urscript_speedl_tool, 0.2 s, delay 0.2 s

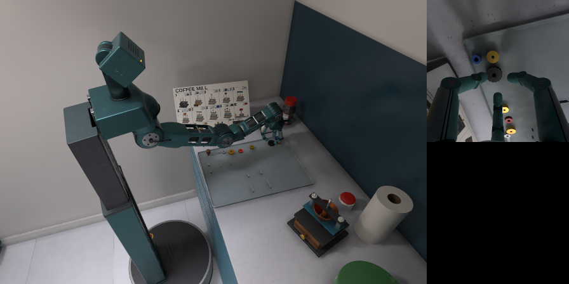R 280 936 1016, -1 100 0, -47 0 -88, 42, tips 0 -31 152, 25 14 151, -25 14 151. Base. Camera 991, -3 68 73, 100 4 0

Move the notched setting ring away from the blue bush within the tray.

speedl(in_tool([-0.003, -0.003, 0.001, 0.00, 0.00, 0.00]), a=5)
rq_move(175)
set_thumb([0.000, 0.000, 0.000])
set_index([0.000, 0.000, 0.000])
set_middle([0.000, 0.000, 0.000])
set_base([0.000, 0.000, 0.00])
